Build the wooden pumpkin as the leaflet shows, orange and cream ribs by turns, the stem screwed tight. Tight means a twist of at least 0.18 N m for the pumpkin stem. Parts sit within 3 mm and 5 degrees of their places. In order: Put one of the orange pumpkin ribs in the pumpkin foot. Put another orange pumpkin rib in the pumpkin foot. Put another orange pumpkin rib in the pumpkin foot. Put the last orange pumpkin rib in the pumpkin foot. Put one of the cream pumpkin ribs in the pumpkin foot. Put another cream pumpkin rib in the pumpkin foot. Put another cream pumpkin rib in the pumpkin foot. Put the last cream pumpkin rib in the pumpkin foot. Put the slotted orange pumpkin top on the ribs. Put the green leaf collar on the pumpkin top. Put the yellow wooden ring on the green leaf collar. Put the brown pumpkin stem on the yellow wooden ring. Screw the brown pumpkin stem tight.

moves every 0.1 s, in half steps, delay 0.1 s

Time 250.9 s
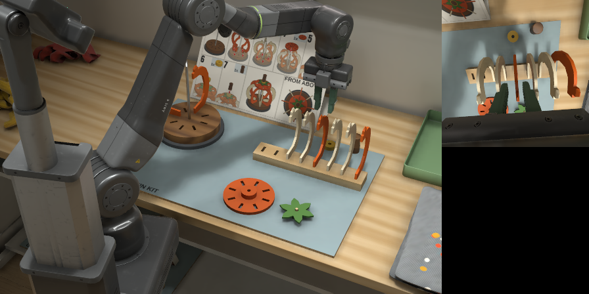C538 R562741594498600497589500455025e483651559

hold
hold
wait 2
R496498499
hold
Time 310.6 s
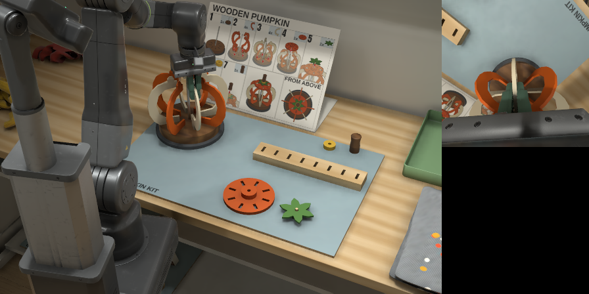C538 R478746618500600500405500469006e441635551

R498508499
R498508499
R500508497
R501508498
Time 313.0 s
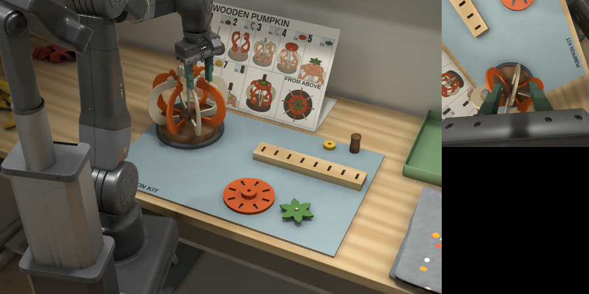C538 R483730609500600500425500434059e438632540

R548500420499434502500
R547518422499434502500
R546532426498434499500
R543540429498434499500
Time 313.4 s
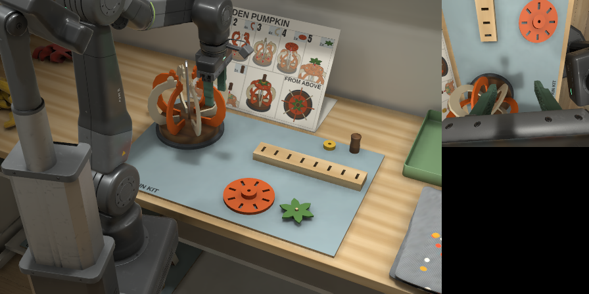C538 R494731592500600500466500406065e438631532

R542546430498434499500
R539554433500434500500
R537558436500434500500
R536562441498434499500
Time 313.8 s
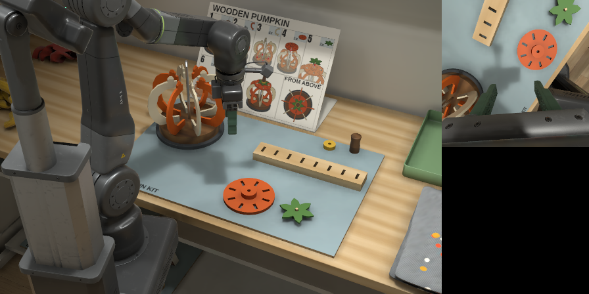C538 R503742577499600500515501401065e440632532

R534566445498434499500
R529572451498434499500
R525576456498434499500
R519580466500436500500
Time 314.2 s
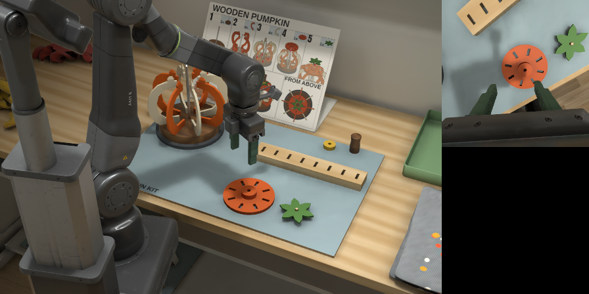C538 R510758566500600500561500421065e449633537

R513578476500440500500
R508562488500452497500
R502542494500468497500
R500522497500484500500
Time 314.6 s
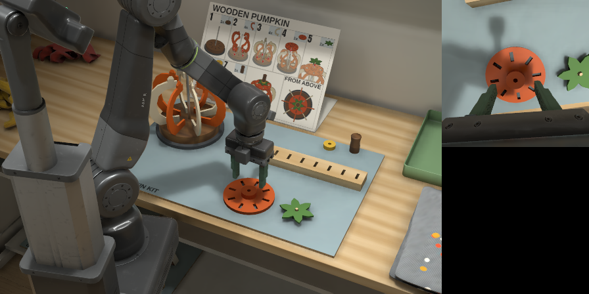C538 R513773561500600500587500451065e462638544

hold
hold
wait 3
R497498500
R496500502
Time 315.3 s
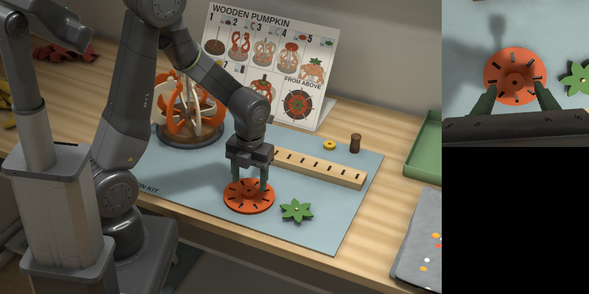C538 R513775561500600500589500455065e465639546

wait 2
R498498499
hold
R498506499
R498520499
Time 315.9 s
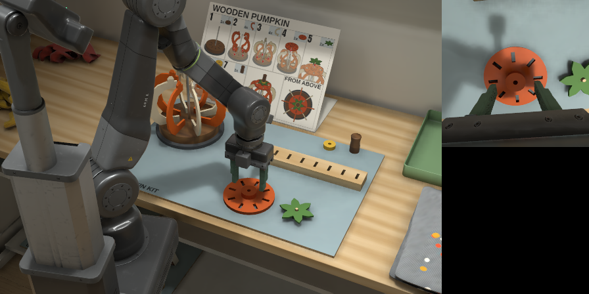C538 R513775561500600500589500455065e465639546

R500530500500498500500
R500532500
R497524500501500498460
R497512500501500498460
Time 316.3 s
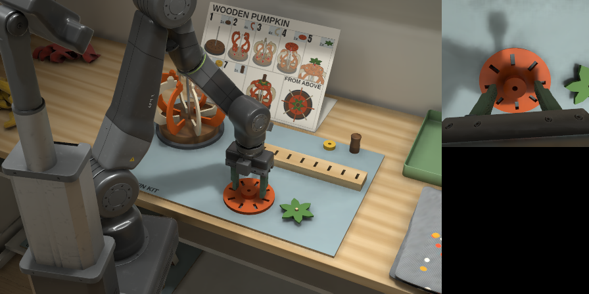C538 R513782561500600500590500456065e470641549

R500502500500500500460
R498498499500500500460
R497498500500500500461
hold
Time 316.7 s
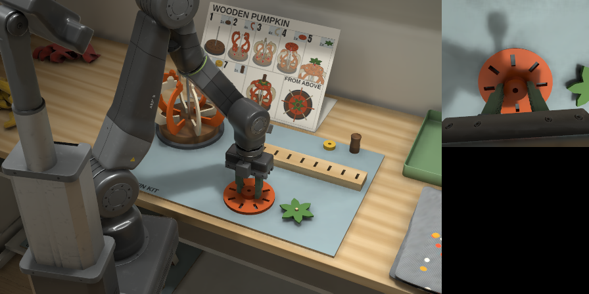C538 R513782561500600500590500455039e471642550

R499488502
R499468502
R494440510
R482412527
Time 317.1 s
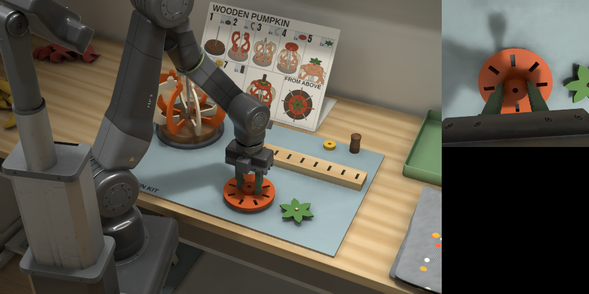C538 R513778561500600500590500455039e468641549

R472398544
R464396559
R460402571500500500500
R456406578
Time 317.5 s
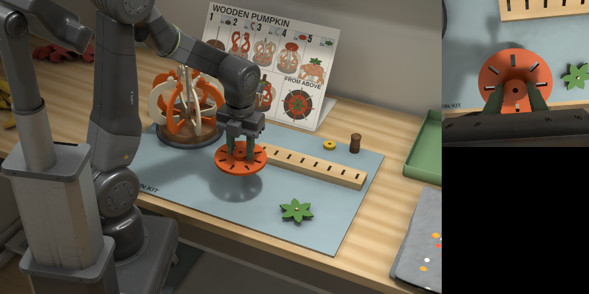C538 R507756572500600500590500455039e451634539

R455408580
R455410583
R453414584
R452418588
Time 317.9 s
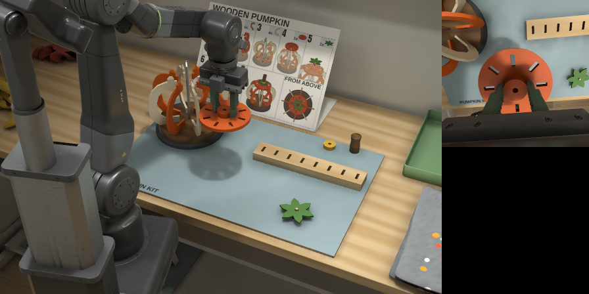C538 R497736590501600500590499455039e440632534

R451422590
R448426593
R446436599
R442450606
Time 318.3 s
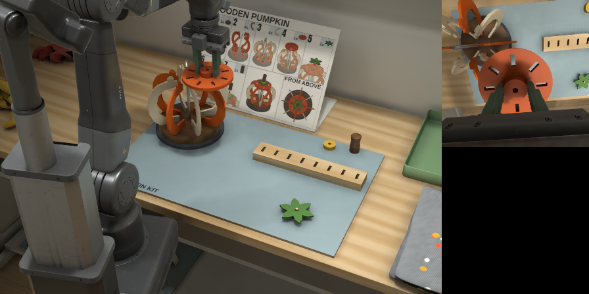C538 R486719610501600500590499455039e438632535

R442478606
R446516599
R457542577502502501500
R476546543
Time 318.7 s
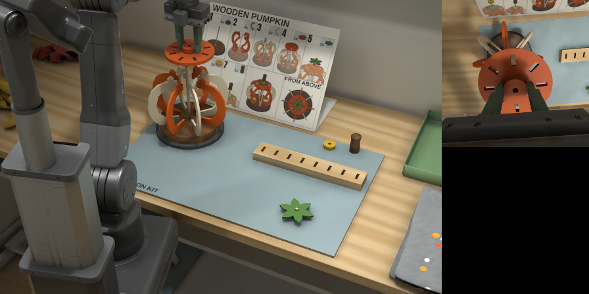C538 R474717632500600499589499455039e438634548

R491536516
R497516503
R498504499
hold
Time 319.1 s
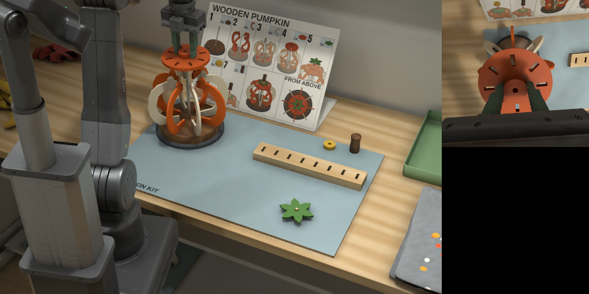C538 R472723636500600500589500455039e438636554

hold
hold
hold
R500498497
R501498496
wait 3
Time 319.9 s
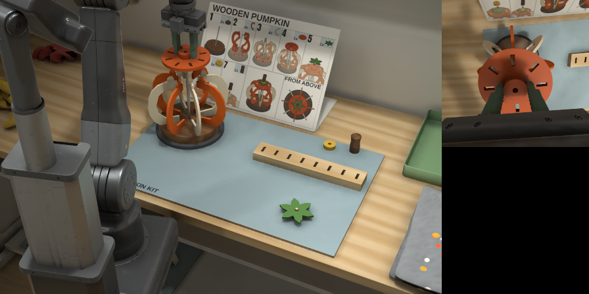C538 R472723635500600500589500455039e438636554

R498500499
R498506499
R498510499
R501510498
R501508498
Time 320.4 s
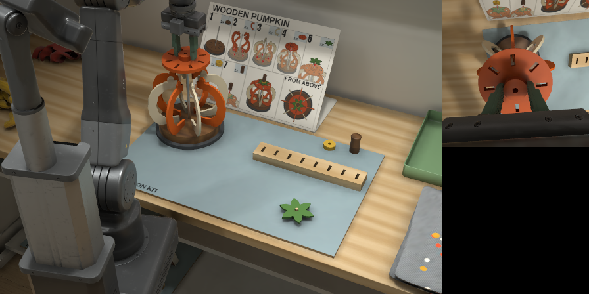C538 R472725635500600500589500455039e439636554

R500508497
R498508499
R498510499
R500510497500498500500
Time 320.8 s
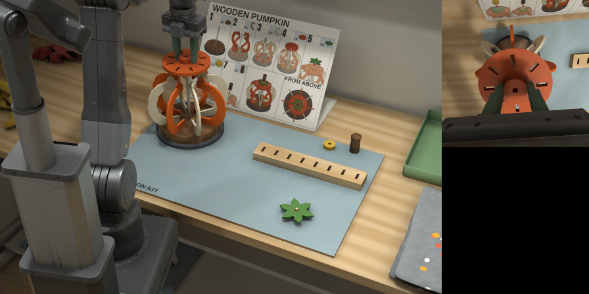C538 R472727636500600500589500455039e439636555

R500508497
R498508499
R498510499
R500510497
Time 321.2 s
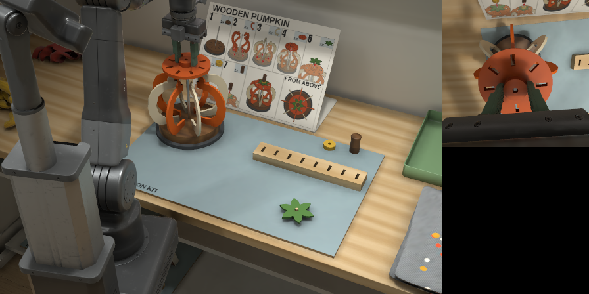C538 R472730635500600500590500456039e439636556

R500508497
R500508497
R498510499
R498510499
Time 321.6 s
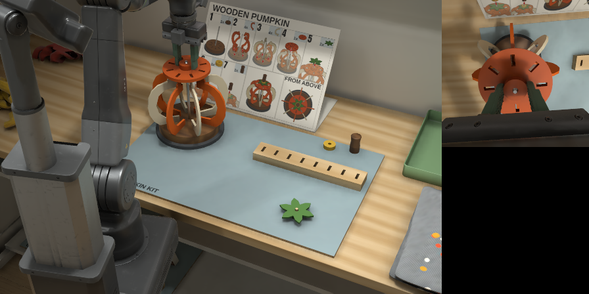C538 R472732635500600500590500456039e439637557

R498508499
R500508497
R500508497
R500510497
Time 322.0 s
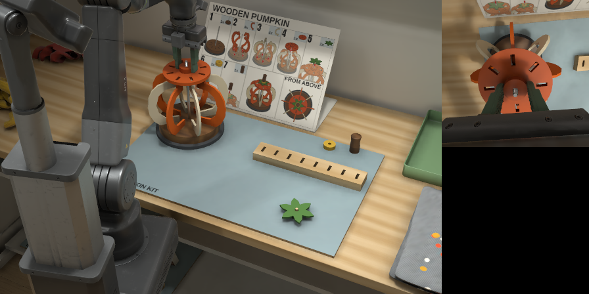C538 R472735635500600500590500456039e439637558

R498510499
R498508499
R500508497
R500508497
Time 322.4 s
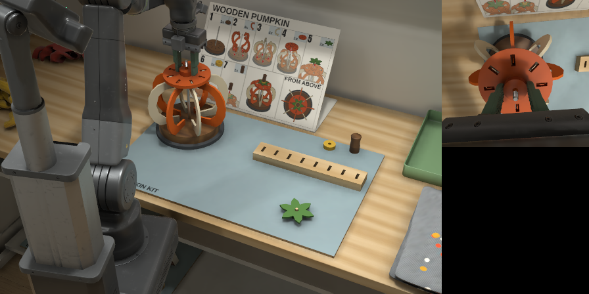C538 R472737635500600500590500456039e439637559

R500508500
R500508500
R500504497
hold
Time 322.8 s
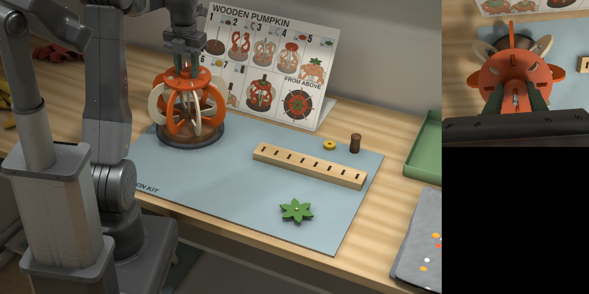C538 R472739636500600500590500456039e440638560

hold
R500500497500500500510
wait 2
R498500499
R498498499
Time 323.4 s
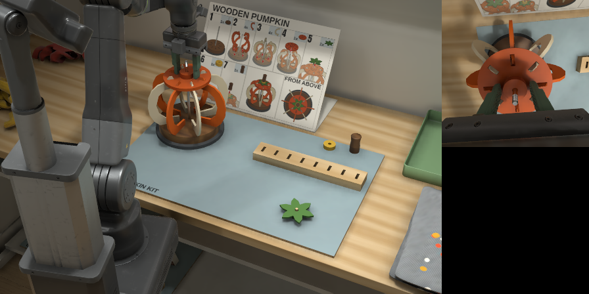C538 R472739635500600500590500456049e440638560

R498480499
R500458497
R501430496500502500500
R505412491500504500539
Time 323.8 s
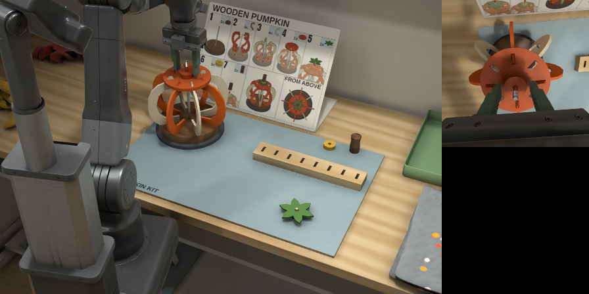C538 R472735635500600500590500456049e439637558

R526416464500506500500
R550434430500510500500
R569470409500512500500
R575508398500514500500
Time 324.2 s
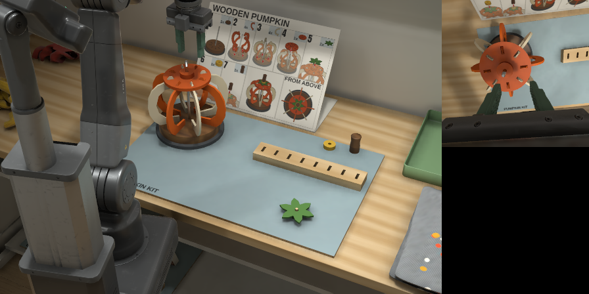C538 R478718628500600500587500451055e439634547

R575536401500514500500
R571552406498514499500
R569562409498514499500
R569566409498514499500
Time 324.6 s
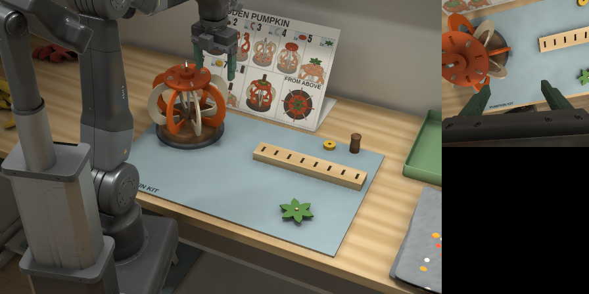C538 R494724606500600500582501442088e441632539

R567568407498514499500
R566570412498514499500
R566572412498516499500
R566574412498516499500
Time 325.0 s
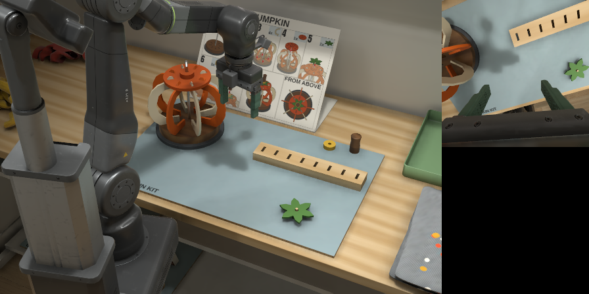C538 R509738587499600500575501434088e446633538

R565574413498514499500
R565574413500514497500
R565574413500514497500
R565574413500516500500
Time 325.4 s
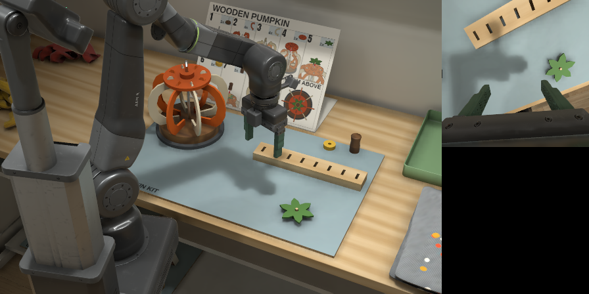C538 R524754568500600500567500426088e458636541

R562576416500516500500
R560574422498514499500
R545560439498510499500
R531544458498506499500
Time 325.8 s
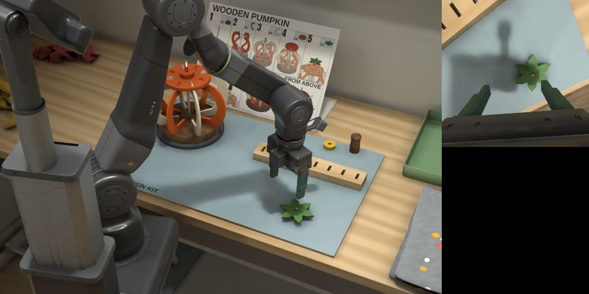C538 R538770550499600500558501419088e477642541

R514526478498504499500
R504510493
hold
hold
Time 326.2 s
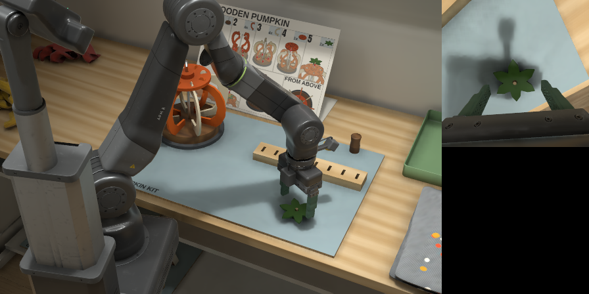C538 R542777544499600500555500417088e484646540

hold
hold
R499498502
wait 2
R499514502
R499528502500500497500
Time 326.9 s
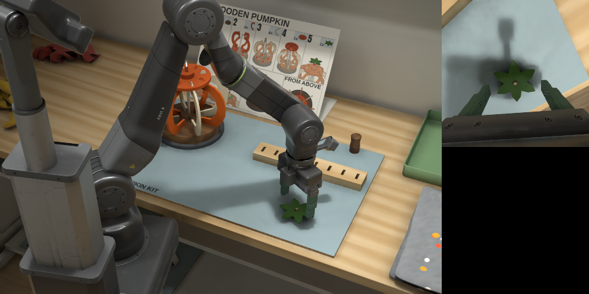C538 R542777544500600500555500417088e484646541

R499530502
R497524500501500498460
R498514499500500500460
R500504500500500500460
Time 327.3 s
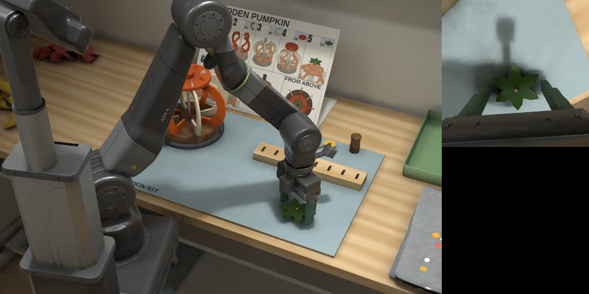C538 R542783544501600500555500417088e488648542

hold
R497498500500500500460
R497498500500500500490
R497496500500500500490
R498480499500500500490
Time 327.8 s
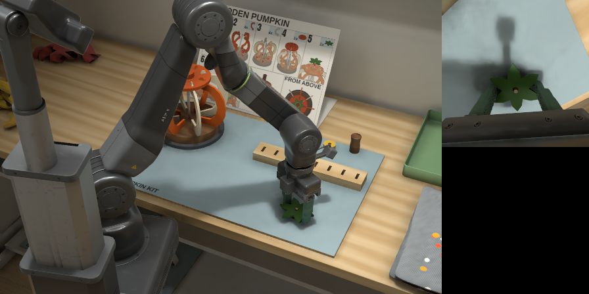C538 R542783545500600500555500417066e488649542

R497462503
R483446520
R469434539
R453424557
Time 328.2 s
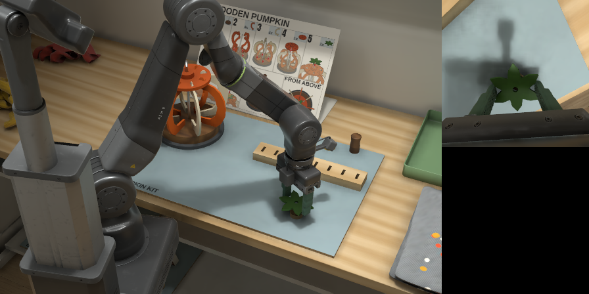C538 R541776546501600500555500417066e482645541

R443420572
R438420581
R436422582
R435422581
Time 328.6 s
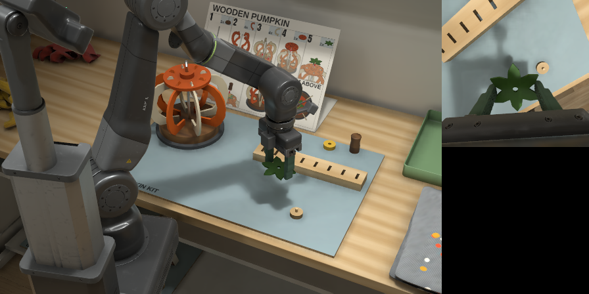C538 R529759561501600500555499417066e464637541

R433424583
R434424585
R434426585
R434428585
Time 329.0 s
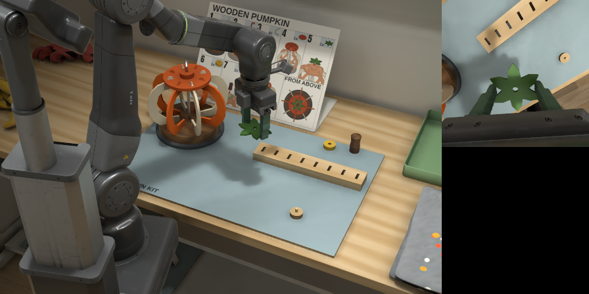C538 R515742579501600499555499417066e449633538

R432430587
R433432590
R431436591
R428442591
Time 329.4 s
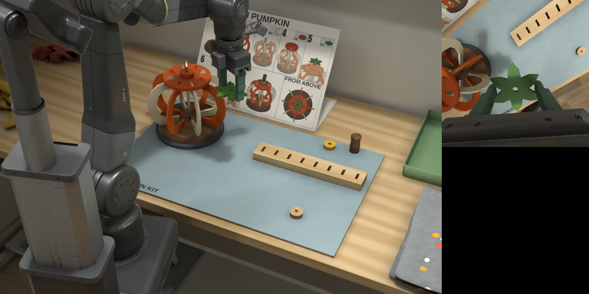C538 R501727598501600499555499417066e441632537

R426448594502502501500
R423466600
R422490602
R430524593
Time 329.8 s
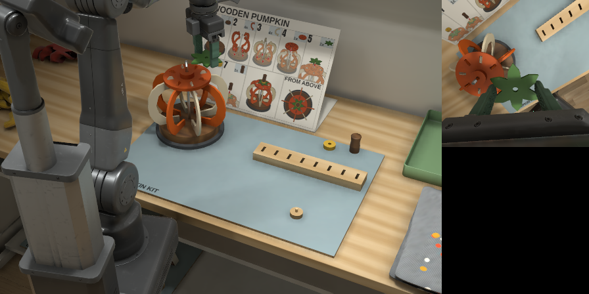C538 R484716619501600500555499416066e439633542

R443552575
R465556546
R484544521
R496522505
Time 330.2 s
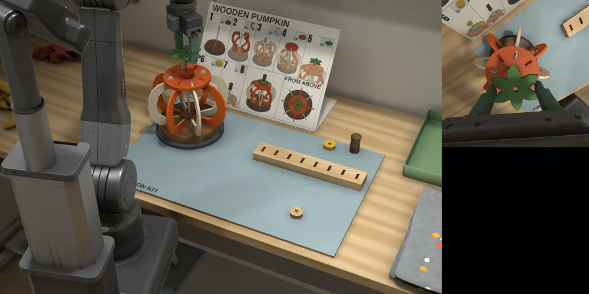C538 R472724635501600499555499416066e439636554

hold
hold
hold
hold
hold
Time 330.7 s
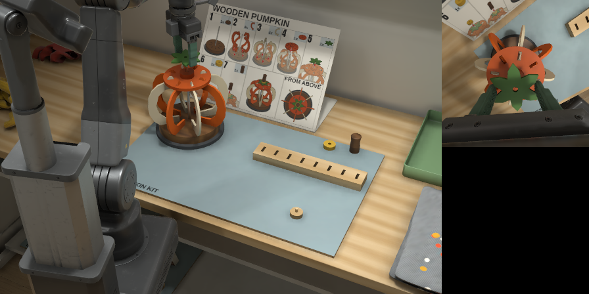C538 R472727636500600500555500416066e439636555

R500500497
hold
R500498497
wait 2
R500502497
R500506497
R500510497501500498500
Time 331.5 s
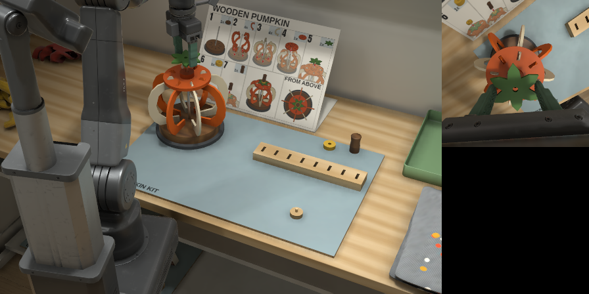C538 R472728635500600500555500416066e439636555

R500510500
R500508500
R500510497
R500510497
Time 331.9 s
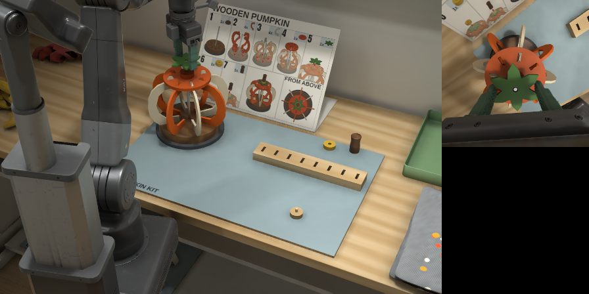C538 R472730635501600500555500416066e439636556

R498510499
R498510499
R498510499
R500510497
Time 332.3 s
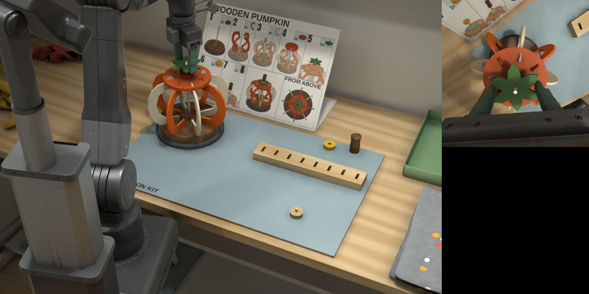C538 R472732635501600500555500416066e439637557

R500510497
R500510497
R498510499
R498510499
